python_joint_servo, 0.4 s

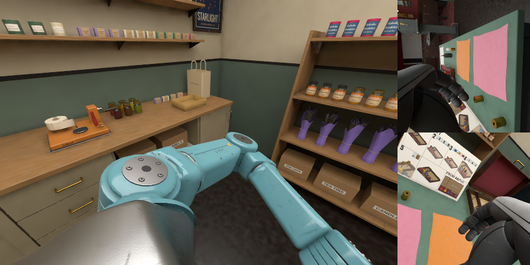R joints 99 97 -69 136 -100 84 -132, 357 -392 345, 1 -1 -100, 99 -17 1, 52, tips 15 13 124, 21 80 125, 4 80 125. L joints 76 33 -89 134 27 -63 5, 400 -4 202, 67 0 -74, 0 100 0, 56, tips 15 -11 125, 21 -82 125, 4 -82 125. Torso joints 373. Base. Head 70 30. Camera 77 84 614, 30 81 -50, 94 -34 0
right.servo_j([1.736, 1.688, -1.198, 2.372, -1.744, 1.466, -2.295])
right.gripper.move(0.052)
right.move_thumb(0.015, 0.013, 0.124)
right.move_index(0.021, 0.080, 0.125)
right.move_middle(0.004, 0.080, 0.125)
left.servo_j([1.318, 0.573, -1.550, 2.331, 0.473, -1.100, 0.085])
left.gripper.move(0.056)
left.move_thumb(0.015, -0.011, 0.125)
left.move_index(0.021, -0.082, 0.125)
left.move_middle(0.004, -0.082, 0.125)
torso.move(0.373)
base.move(0.000, 0.000, 0.000)
head.move(1.222, 0.525)

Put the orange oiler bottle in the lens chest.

right.servo_j([1.737, 1.686, -1.197, 2.372, -1.744, 1.469, -2.293])
left.servo_j([1.318, 0.575, -1.550, 2.332, 0.472, -1.098, 0.085])
left.move_thumb(0.015, -0.011, 0.124)
base.move(0.075, 0.095, -0.101)
